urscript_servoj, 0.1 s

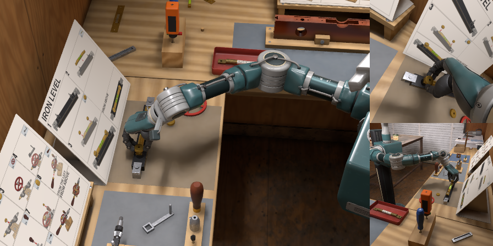R joints 93 3 -85 61 61 -72 53, 686 132 60, 0 0 -100, 99 17 0, 19, tips 14 30 124, 24 65 125, 5 63 124, -10 40 59, -21 40 54. Torso joints 569. Base. Camera 29 1102 1426, 31 -60 -74, -89 -45 -1
servoj([1.6175, 0.0480, -1.4910, 1.0729, 1.0719, -1.2498, 0.9166])
rq_move(204)
set_thumb([0.014, 0.030, 0.124])
set_index([0.024, 0.065, 0.125])
set_middle([0.005, 0.063, 0.124])
set_ring([-0.010, 0.040, 0.059])
set_little([-0.021, 0.040, 0.054])
set_torso([0.569])
set_base([0.000, 0.000, 0.0000])

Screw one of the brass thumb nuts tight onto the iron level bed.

servoj([1.6345, -0.0355, -1.5148, 1.0029, 0.9949, -1.3939, 1.1909])
rq_move(238)
set_thumb([0.015, 0.031, 0.123])
set_index([0.024, 0.064, 0.124])
set_middle([0.005, 0.062, 0.124])
set_ring([-0.009, 0.040, 0.060])
set_base([0.000, 0.000, 0.0001])
